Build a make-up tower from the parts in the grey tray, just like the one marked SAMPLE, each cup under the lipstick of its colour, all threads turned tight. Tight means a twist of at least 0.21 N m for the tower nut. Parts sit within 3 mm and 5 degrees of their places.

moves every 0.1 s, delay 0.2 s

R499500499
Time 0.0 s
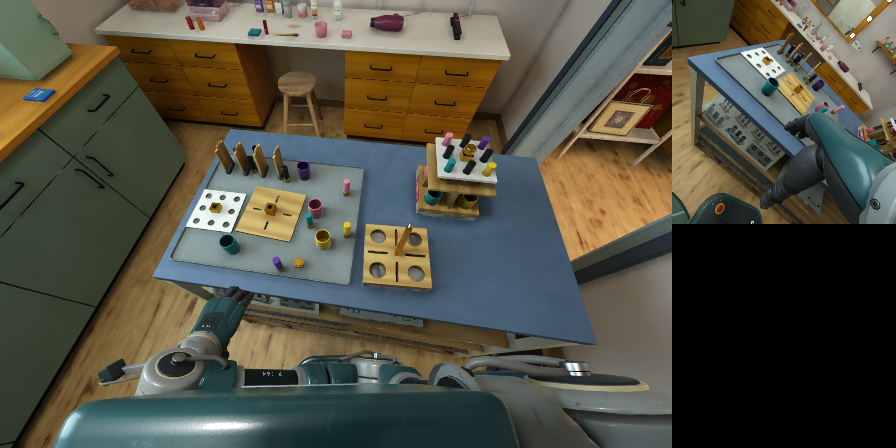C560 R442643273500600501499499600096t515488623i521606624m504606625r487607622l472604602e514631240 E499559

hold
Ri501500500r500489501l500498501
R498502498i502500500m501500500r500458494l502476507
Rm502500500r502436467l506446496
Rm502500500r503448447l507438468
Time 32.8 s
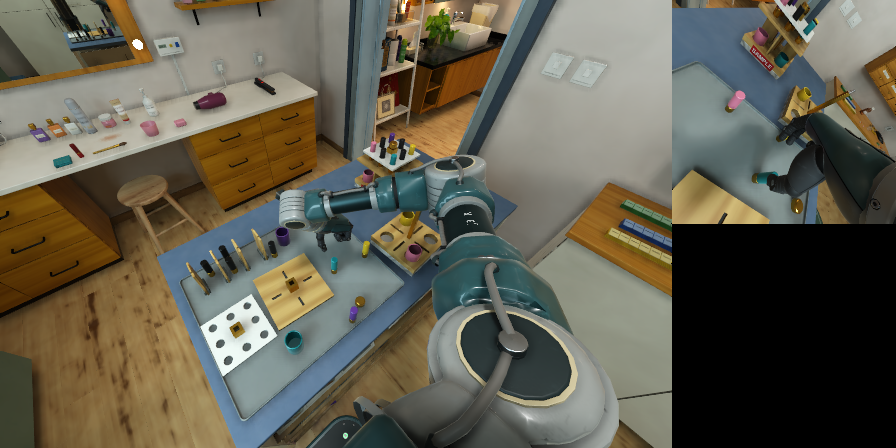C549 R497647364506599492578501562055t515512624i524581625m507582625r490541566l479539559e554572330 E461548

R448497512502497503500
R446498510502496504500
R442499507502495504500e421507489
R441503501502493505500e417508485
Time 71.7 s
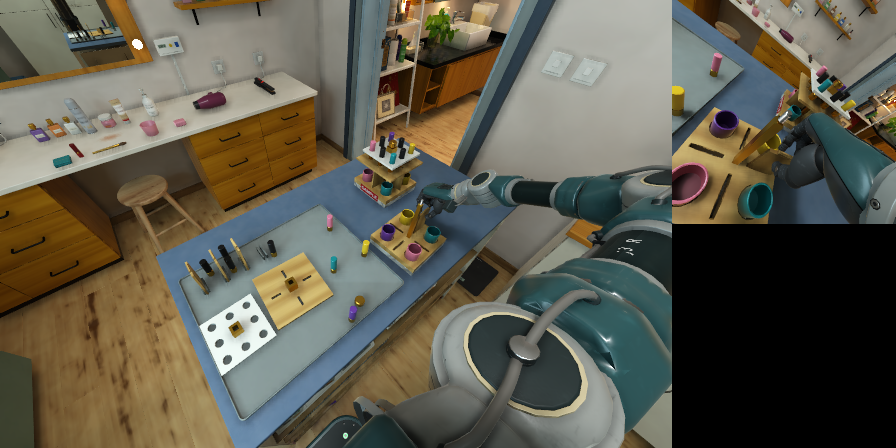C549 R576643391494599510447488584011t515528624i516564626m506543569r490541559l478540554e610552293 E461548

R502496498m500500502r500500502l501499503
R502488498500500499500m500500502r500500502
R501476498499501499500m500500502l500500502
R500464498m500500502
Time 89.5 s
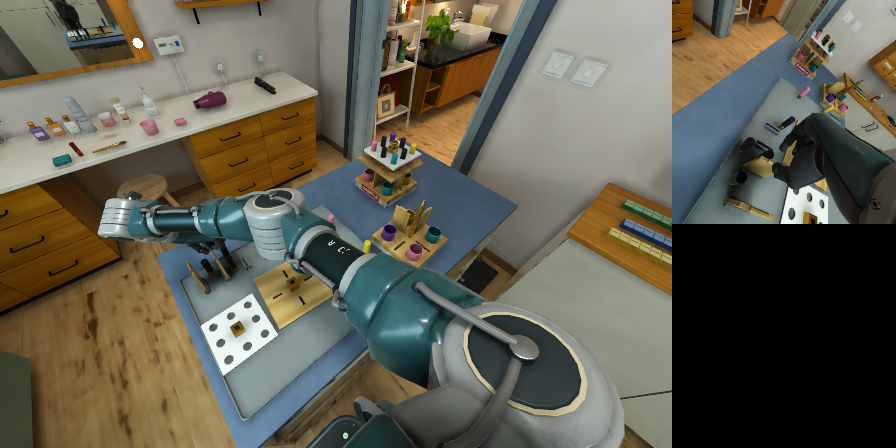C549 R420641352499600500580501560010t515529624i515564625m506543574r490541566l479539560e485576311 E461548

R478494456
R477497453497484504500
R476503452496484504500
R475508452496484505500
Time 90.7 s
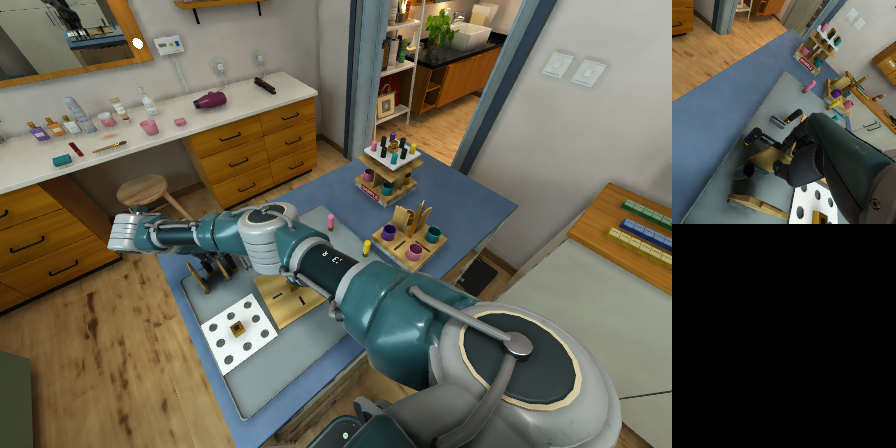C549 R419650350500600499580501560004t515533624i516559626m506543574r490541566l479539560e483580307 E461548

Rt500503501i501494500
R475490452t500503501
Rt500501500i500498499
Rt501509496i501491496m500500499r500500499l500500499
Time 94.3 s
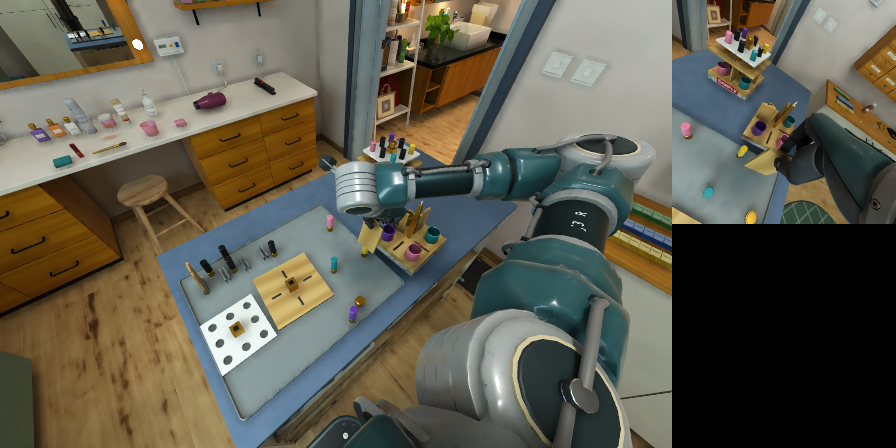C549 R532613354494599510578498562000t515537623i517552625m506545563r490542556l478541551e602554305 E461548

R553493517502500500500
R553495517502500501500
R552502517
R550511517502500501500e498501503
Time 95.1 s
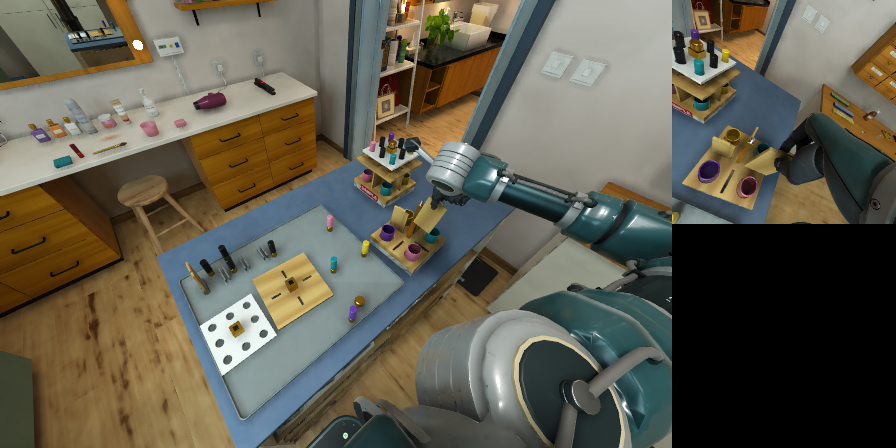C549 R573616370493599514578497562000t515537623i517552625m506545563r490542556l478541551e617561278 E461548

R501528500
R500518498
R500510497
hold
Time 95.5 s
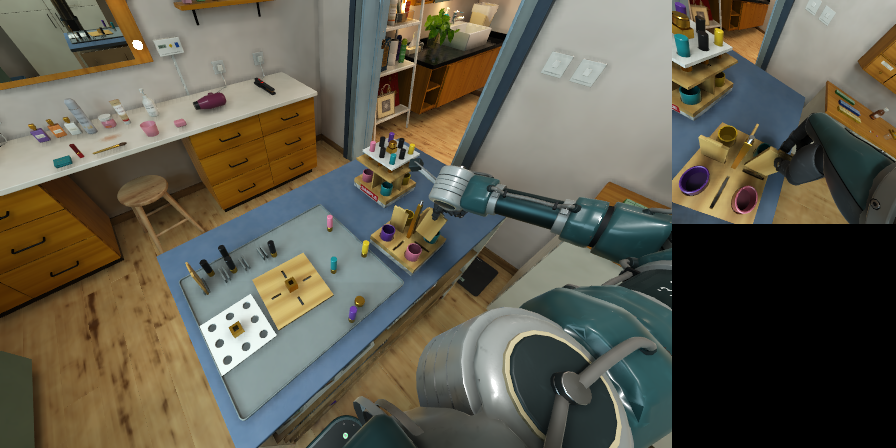C549 R576630372494599514578496562000t515537623i517552625m506545563r489543556l478542551e616559281 E461548

hold
hold
R501505498501500499500
R501510498501501498500
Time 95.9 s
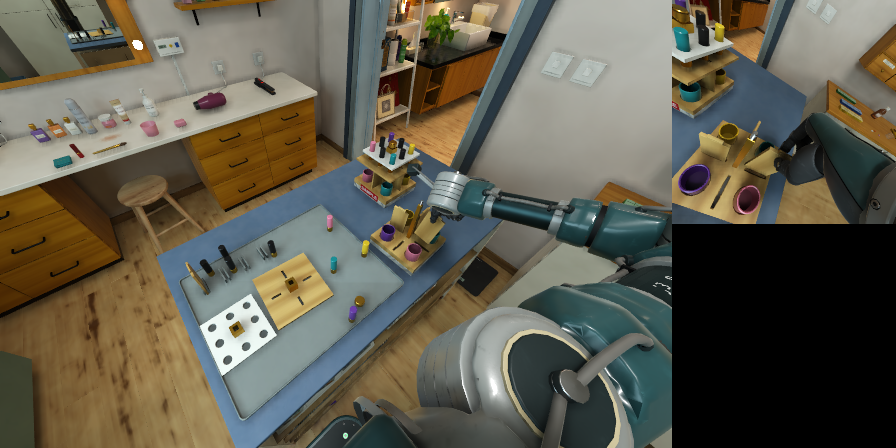C549 R576631372494599514578496562000t515537623i517552625m506545563r489543556l478542551e616559281 E461548

R500514499501501498500
R500514499501502498500
R500513498
R501510497
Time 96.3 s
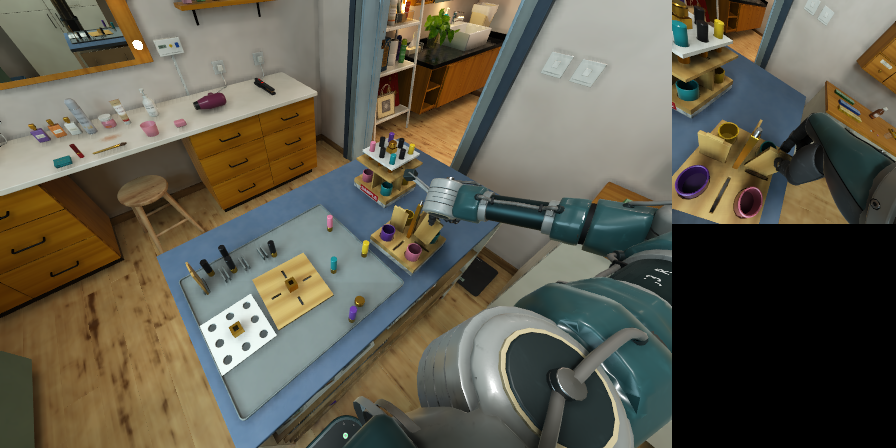C549 R575635373497599516579493561000t515537623i517552625m506545563r489543556l478542551e614558285 E461548

hold
hold
hold
R500501497
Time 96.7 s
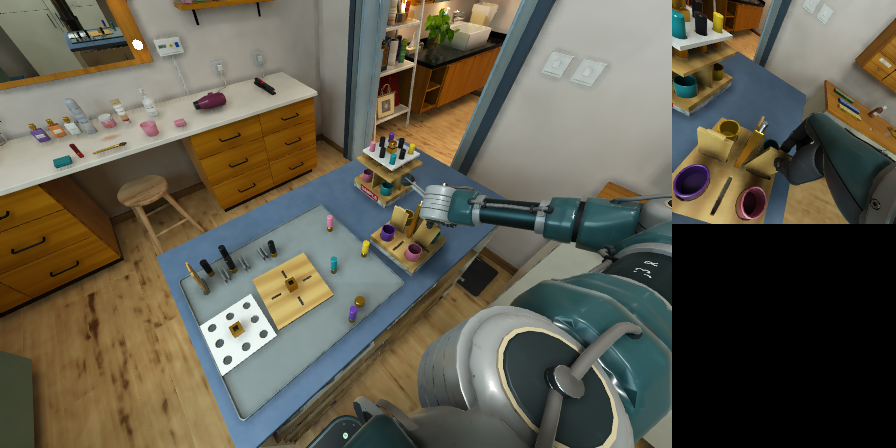C549 R575638373497599516580492560000t515537623i517552625m506545563r489543556l478542551e613558287 E461548

R500502497
R500503497
R501502497
hold
hold
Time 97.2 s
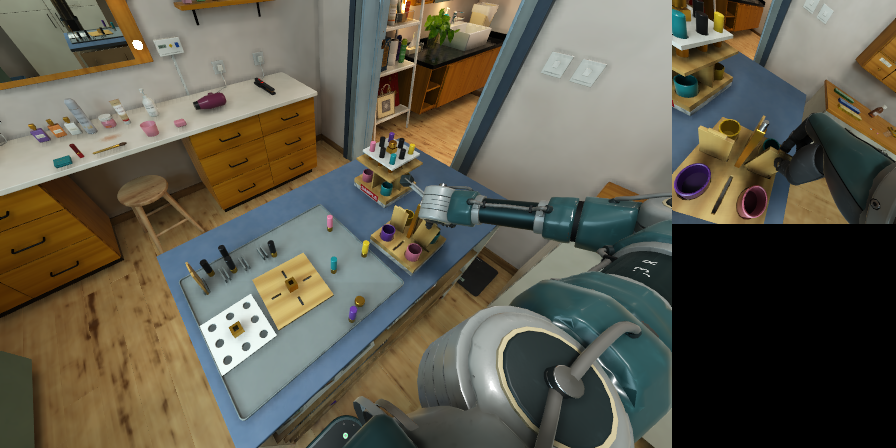C549 R575638373497599516580492560000t515537623i517552625m506545563r489543556l478542551e613558287 E461548

hold
R501501497500499500500
R501503497
R502505497
R502506497
R503505496
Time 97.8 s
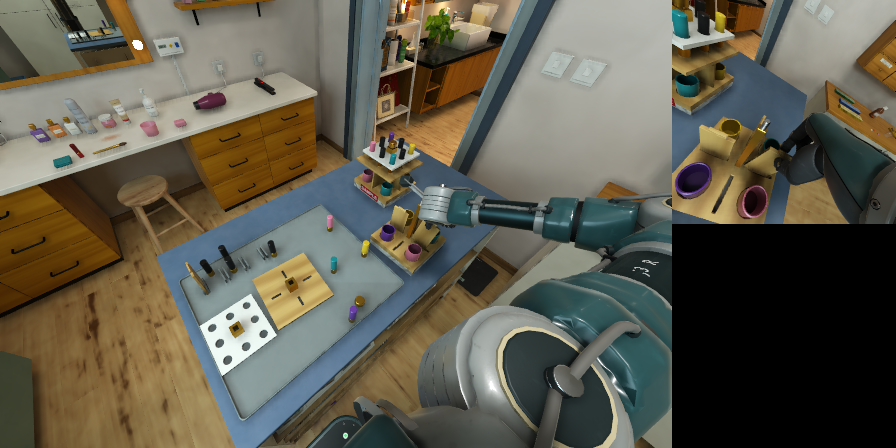C549 R575639373497599516579492561000t515537623i517552625m506545563r489543556l478542551e613557287 E461548

R504503494500500499500
R505502493
R506502493499501500500
R506502493
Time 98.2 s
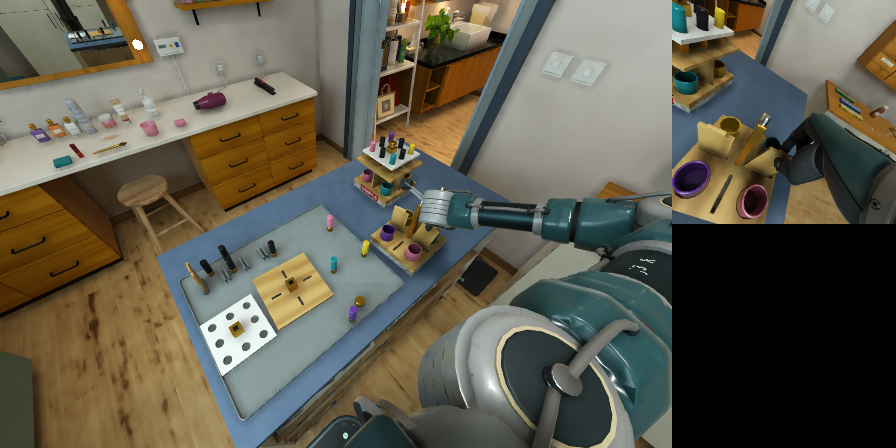C549 R575640372498599516579492561000t515537623i517552625m506545563r489543556l478542551e613557287 E461548

R505501494499500500500
R502501496498500498500
R499502500496500496500
R497503503495500495500
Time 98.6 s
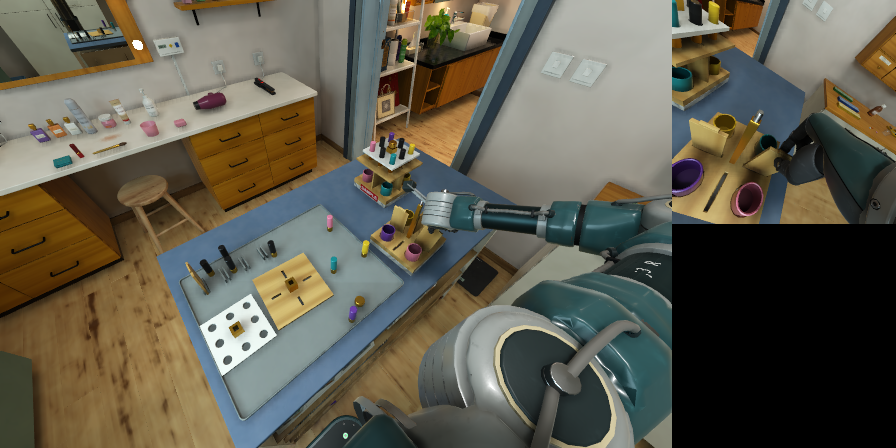C549 R577641370499599515580492560000t515537623i517552625m506545563r489543556l478542551e613557286 E461548

R497503503495500495500
R497502502495500496500
R498502500496500497500
R499503499
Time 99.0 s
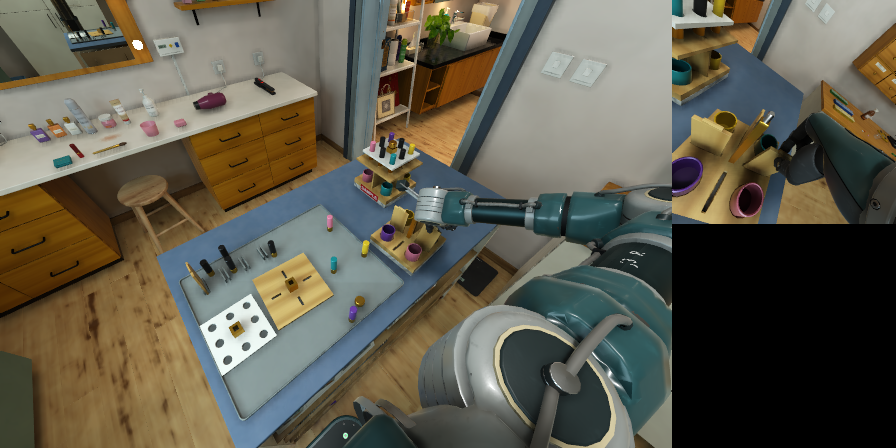C549 R576642372505600508579491561000t515537623i517552625m506545563r489543556l478542551e610557293 E461548

R501505498
R502506498
R502506498
R501506497
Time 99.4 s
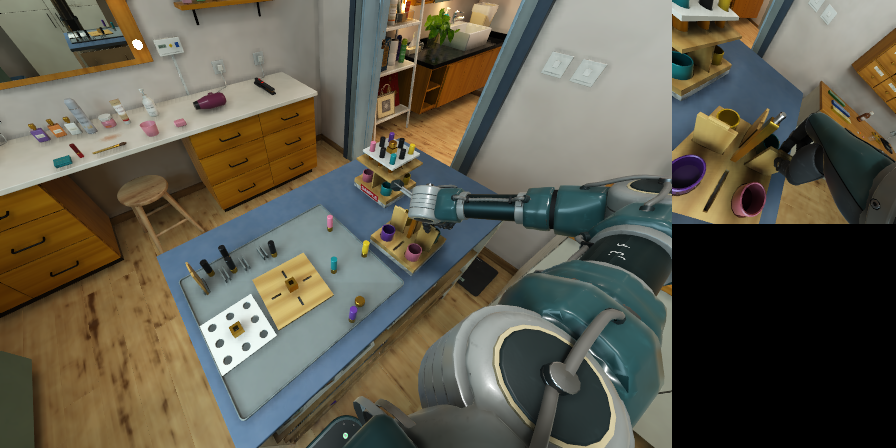C549 R575643373507600506579491561000t515537623i517552625m506545563r489543556l478542551e608556295 E461548

R501506497
R502505497
hold
hold
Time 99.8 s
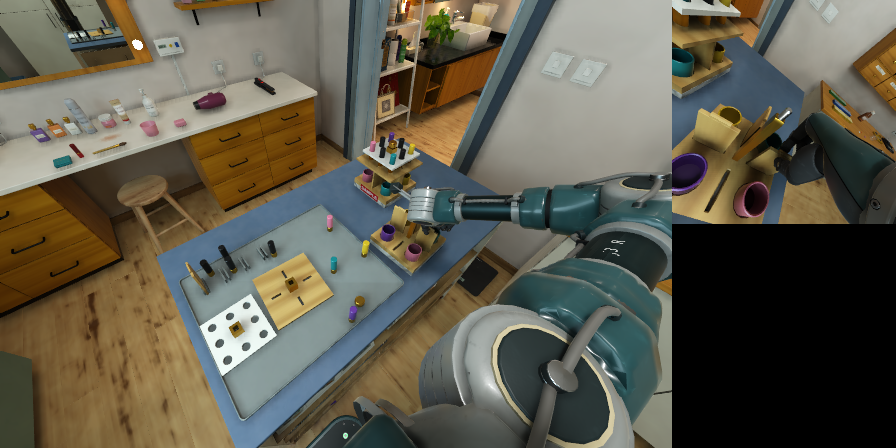C549 R575645373506600506579491561000t515537623i517552625m506545563r489543556l478542551e608556296 E461548

R501499497
hold
hold
R502500497
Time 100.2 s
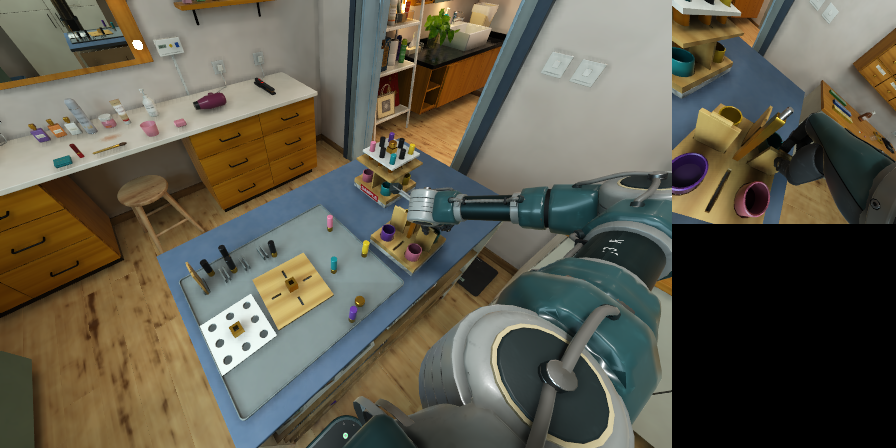C549 R575645373506600506579491561000t515537623i516552625m506545563r489543556l478542551e608556296 E461548

hold
Rt503519493
R503500497t502510497i502490496
Rt501500500i500499500
R502500498t500499500i500501500
R501500498t501499500i500502500
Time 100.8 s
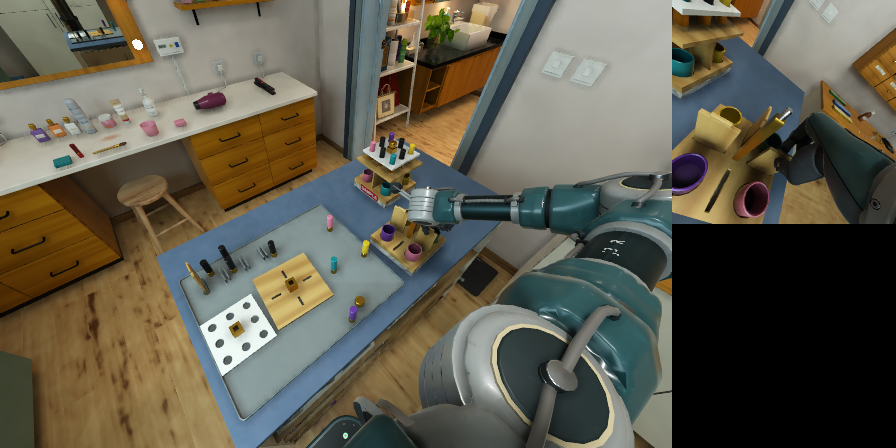C549 R575645373506600506579491561000t515536624i517553625m506545563r489543556l478542551e608556296 E461548

Rt501498499i500502499
Rt500498500i499503500
Rt500493500i499510500m500500502r500499504l501498502
R502500497i499509500m500499507l501498503
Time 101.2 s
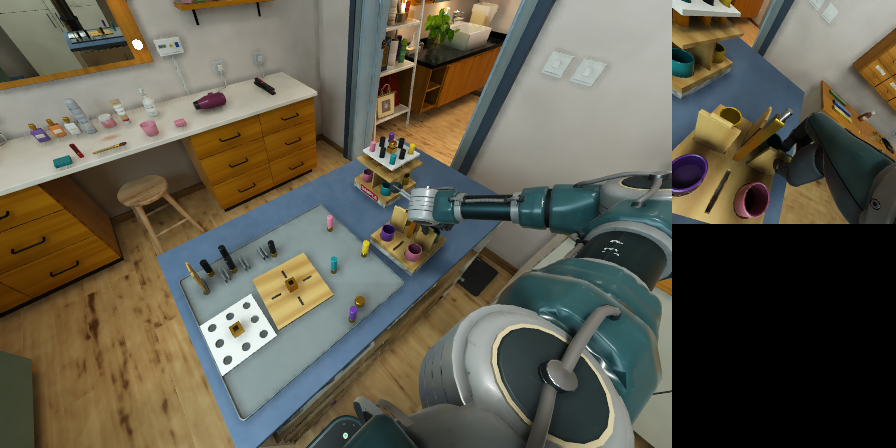C549 R575645373506600506579491561002t515534623i516556625m506545563r489543556l478542551e608556296 E461548

Rt500496501m500500505r500498507l501498506
R502500496t500500501m500500503
Rm500499504r500501503
Rr500500502l500500502
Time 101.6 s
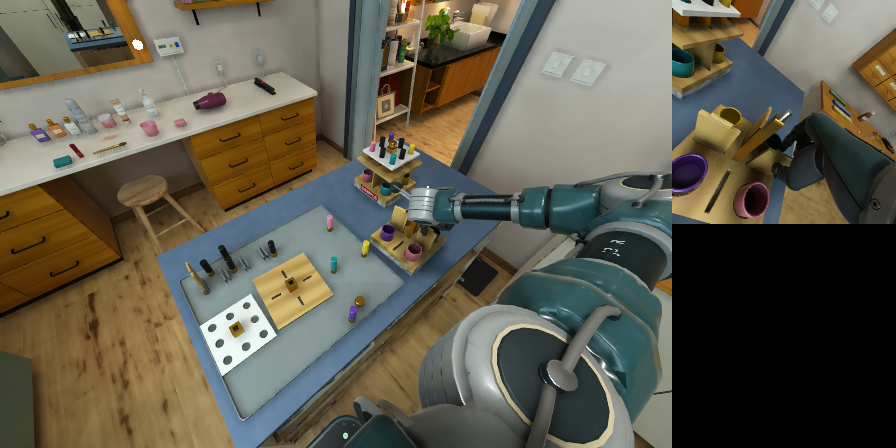C549 R575644373506600506579491561011t515528624i515564625m506544569r490541562l479539556e608556296 E461548

Rm500499504r500500502l500500502
Rr500499503
R502499497m500501502r500500501
R502492497r500499501
R501482497500499499500
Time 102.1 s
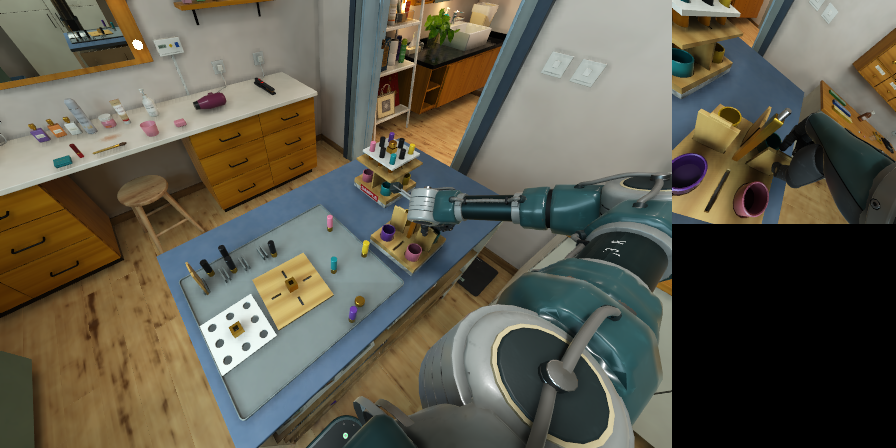C549 R575644373506600506579491561009t515530625i515564625m506543573r490541566l478539559e608556296 E461548

R499469497500498499500
R495460496500496500500
R481459493499490500500
R467466491498482499500
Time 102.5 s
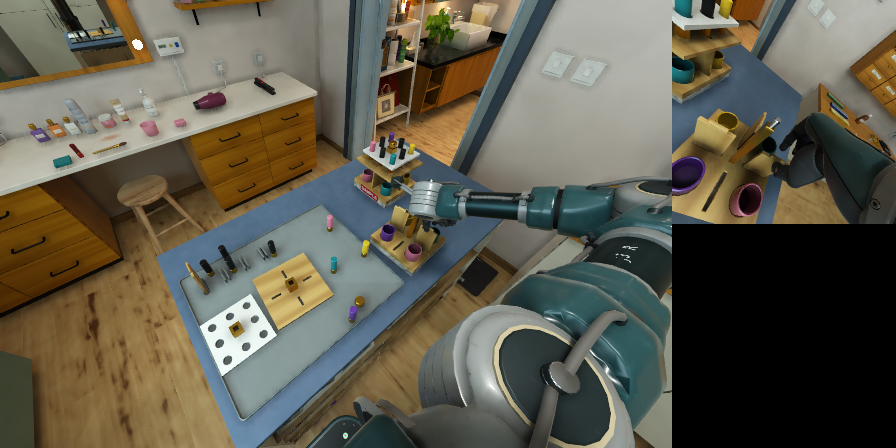C549 R574635372507600507578490562010t515530625i515564625m506544574r490540566l478539559e611557290 E461548

R454481489498475499500
R447494487498471499500
R445502486498469499500
R445503486498469498500
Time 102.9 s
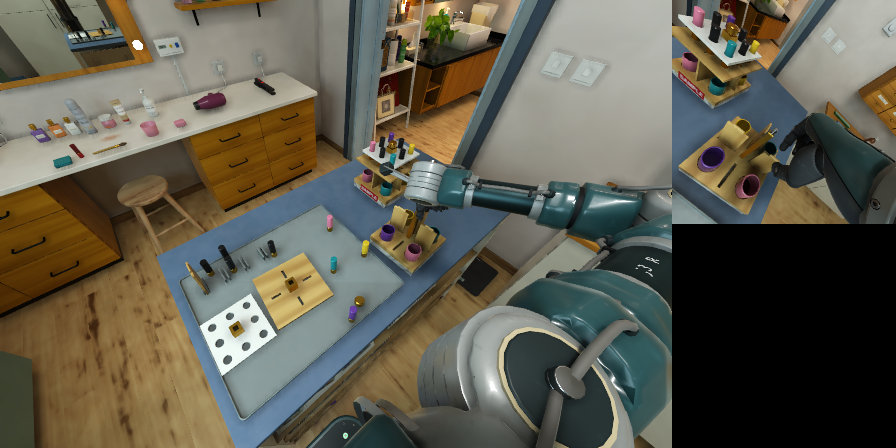C549 R559623370506600507557491581010t515530625i515564625m506544574r490540566l478539559e611556291 E461548

R445504486499469498500
R445503486499469499500
R445504486499470499500
R445504487499470498500
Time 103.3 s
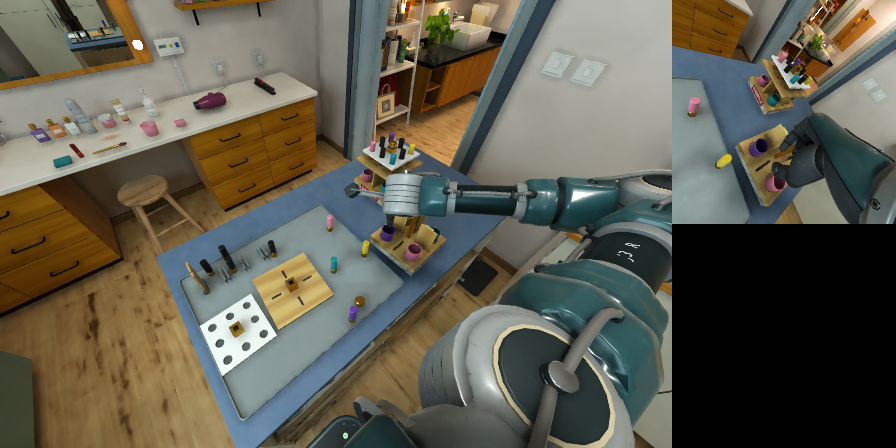C549 R535624365507599508516491598010t515530625i515564625m506544574r490540566l478539559e606555299 E461548

R445504487499469498500
R445503486499469498500e454497545
R445503486500470498500e451496545
R445503486501470498500e447496544
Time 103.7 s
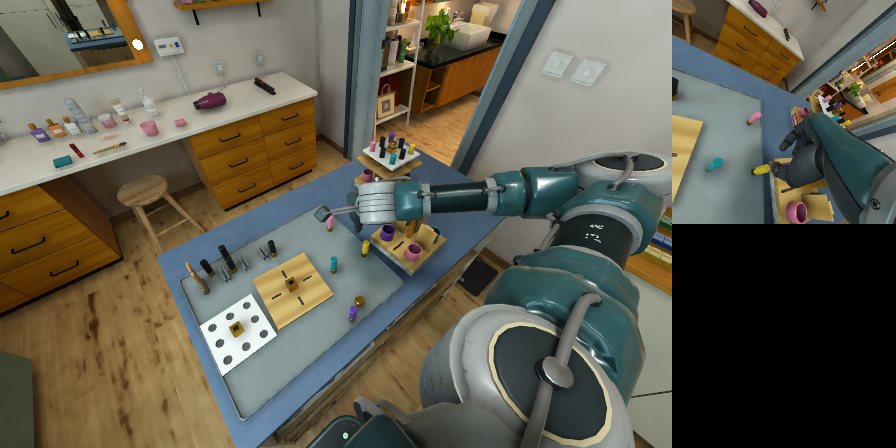C549 R508625360506599509467493594010t515530625i515564625m506544574r490540566l478539559e597555309 E461548

R446504487501470498500e446497540
R446504486500469498500e442496537
R445504486500469498500e439494535
R445504485501469498500
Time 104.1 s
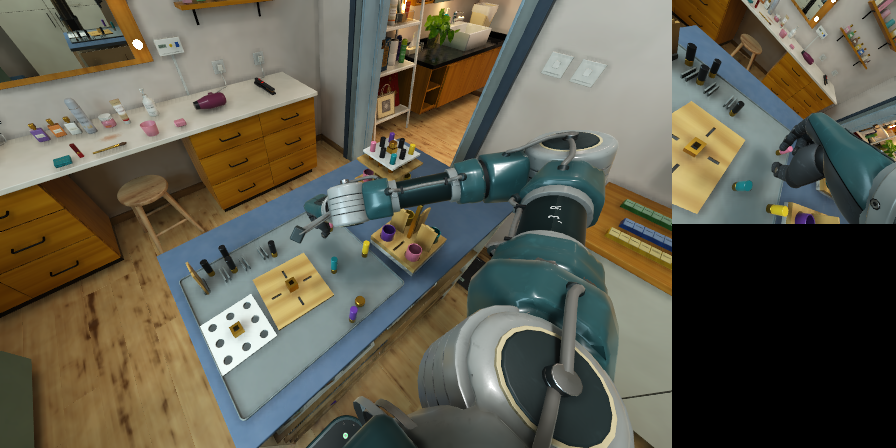C549 R484626355505599513430495571010t515530625i515564625m506544574r490540566l478539559e584553320 E461548

R446505485501470498500
R446506484501470498500e429491525
R446506484501469498500e426488521
R447505484501469498500e423490517
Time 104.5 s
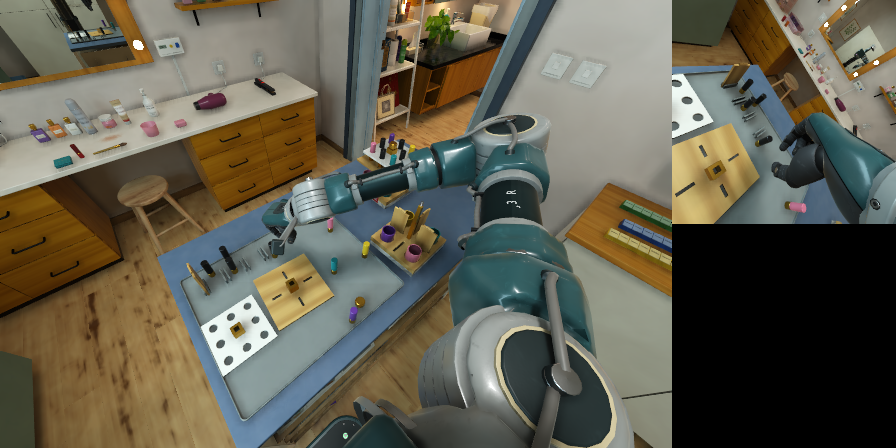C549 R464628351503599515408496539010t515530625i515564625m506544574r490540566l478539559e566551329 E461548

R449503486502471499500e426495511
R450502485501473500500e428505507
R448503486502472499500e431528504
R445500482503469500500
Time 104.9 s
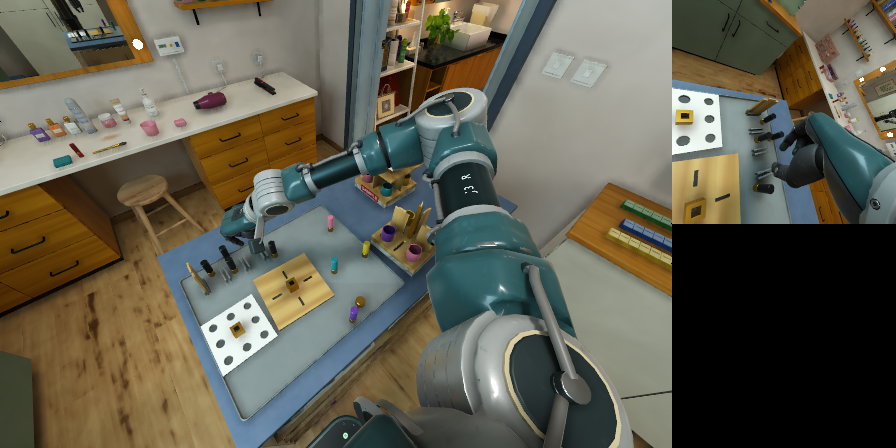C549 R438628346497598518400498492010t515530625i515564625m506544574r490540566l478539559e544544333 E461548

R445505474501468500500
R447506469502466501500
R457514466501470501500
R470523464500477502500e436545477
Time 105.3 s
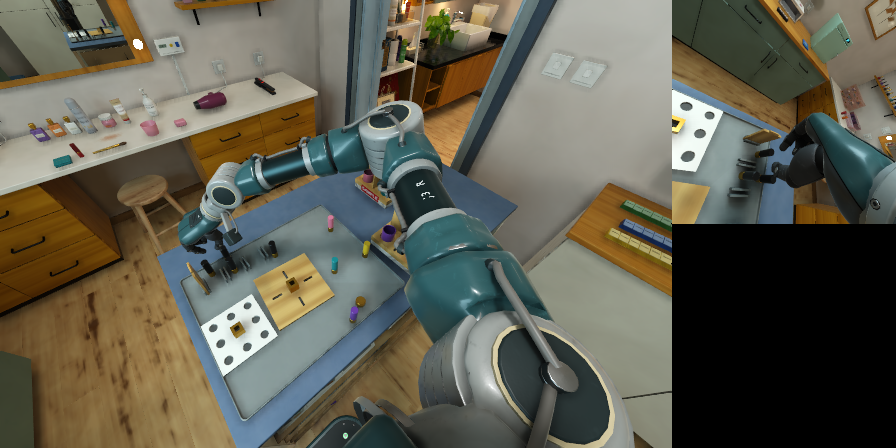C549 R415630343489598519413499451010t515530625i515564625m506544574r490540566l478539559e523558332 E461548

R485523466500484502500
R494514467
R499505466
hold
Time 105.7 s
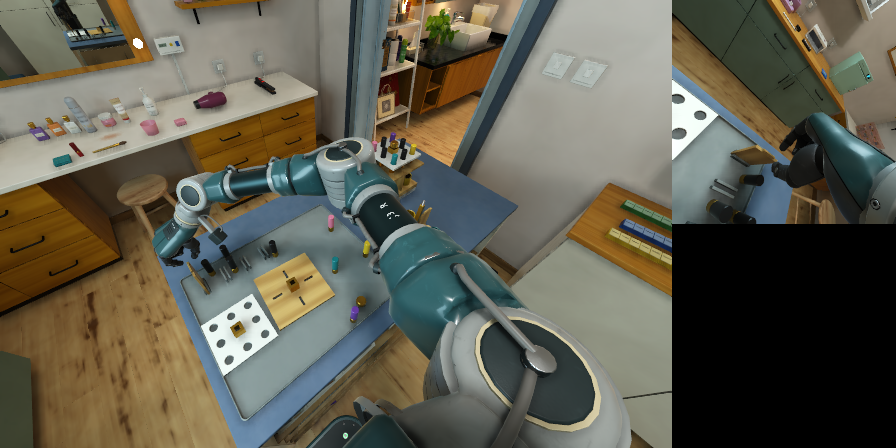C549 R407640342485597517421499439010t515530625i515564625m506544574r490540566l478539559e514566329 E461548

hold
R498495464499492500500
hold
hold
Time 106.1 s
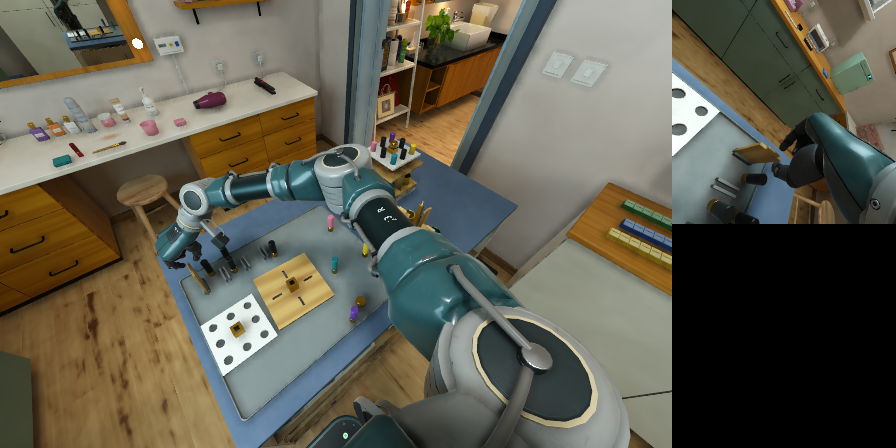C549 R407641342485597518421499439010t515530625i515564625m506544574r490540566l478539559e513567329 E461548

R499497463
R499500460
R498506459499493500500
R498511462
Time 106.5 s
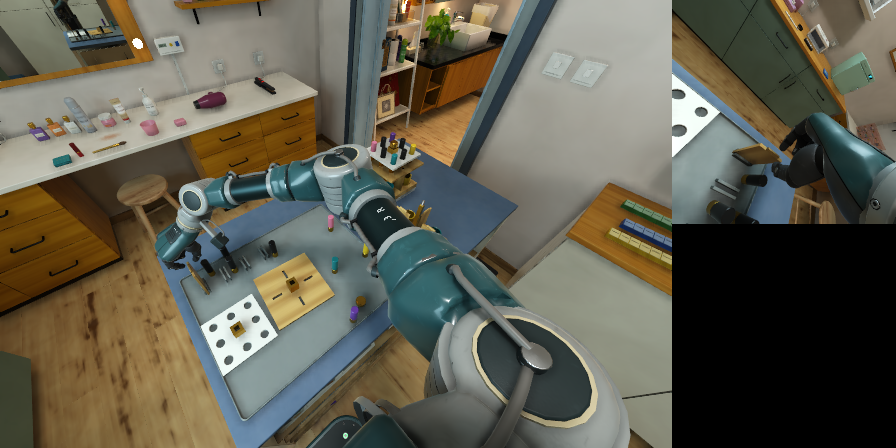C549 R406642341485597517421499439010t515530625i515564625m506544574r490540566l478539559e513568329 E461548

R498512464
R498508465t500502500
R498502466t500505500i500496500
R499498465499492501500t500505500
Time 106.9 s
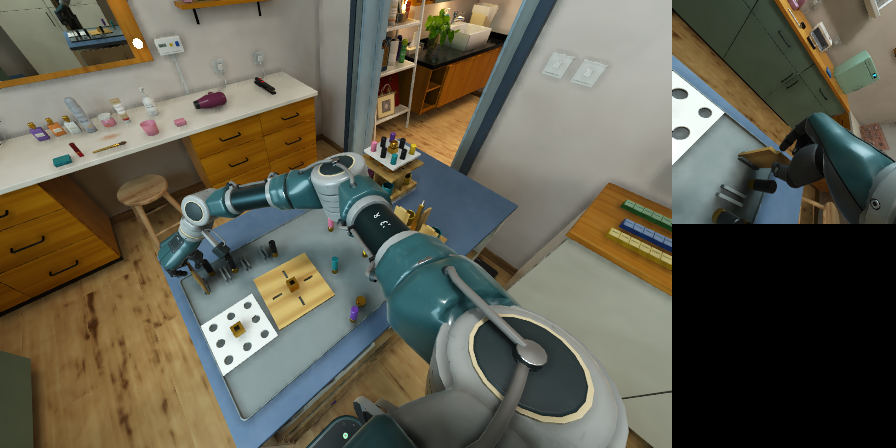C549 R406648340486597517421499439009t515530625i515564625m506544574r490540566l478539559e512571328 E461548

Rt500505500
Rt499505500i500496500
Rt499505500
Rt500505500i501496501
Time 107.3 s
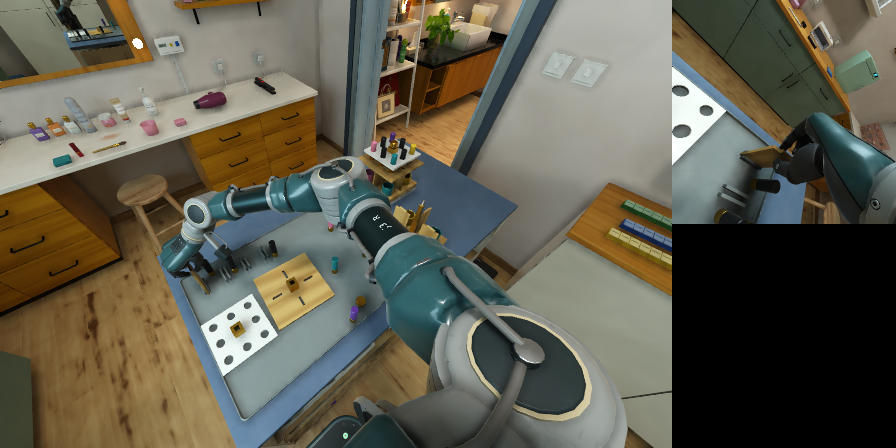C549 R406649340486597517421499439001t515536625i516560625m506544574r490540566l478539559e512572327 E461548

Rt500505500i500496500
Rt500503500
Rt501507497i501493497m500500499r500500499
R498494464t502515494i503485494m500500497r500500497l501500498
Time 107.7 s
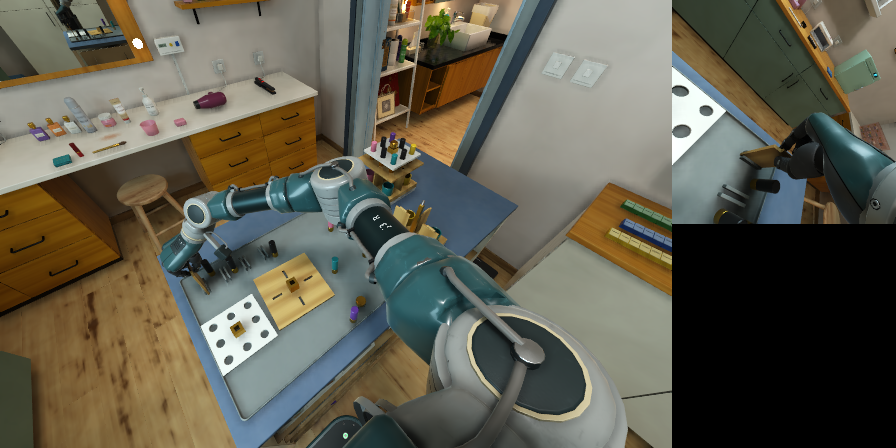C549 R406649340486597517421499439000t515539625i516558626m506544574r490540566l478539559e512572327 E461548

Rt503522490i504479490
Rm500500497r500500497l501501497
Rt502521491i503480491m500500497r500500497
R498488465m500500497l501500498
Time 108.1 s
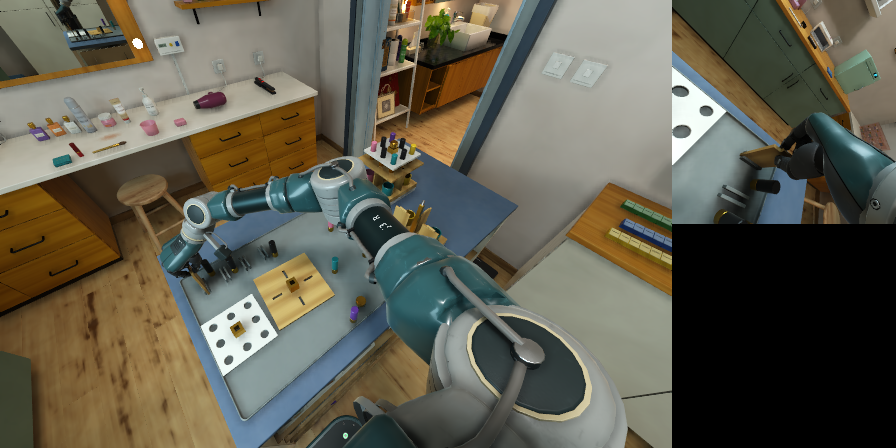C549 R406649340486597517421499439000t515541624i517556625m506544571r490540563l479540556e512572327 E461548

R499481467m500500497r500500497l500500498
R501470469
R504463470500494500500m500500497r500501497l500500498e482492495
R513458475500499500500e493485500
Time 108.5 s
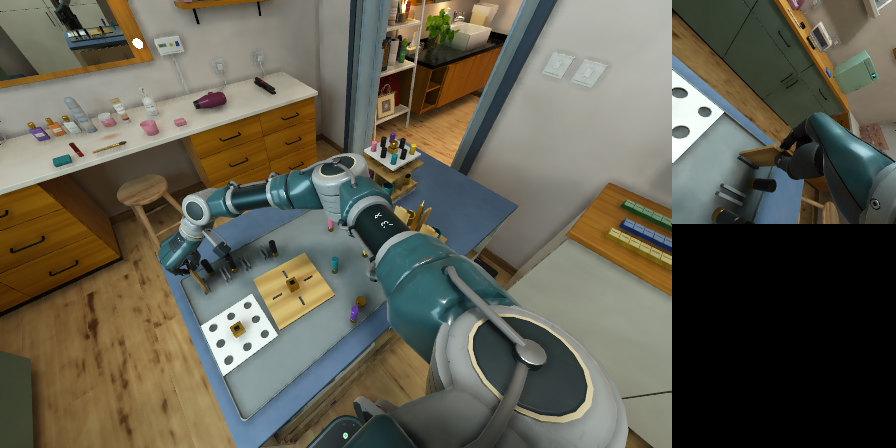C549 R407644340485597517421499439000t515541624i517556625m506544568r490540560l479540554e513570328 E461548

R526459482500504499500m500500497r500501498l500501498e506483504
R539470491500510499500e518489506
R547483497500514499500t504520491m500501498r500501498e522494505
R551493501499516499500e525496503
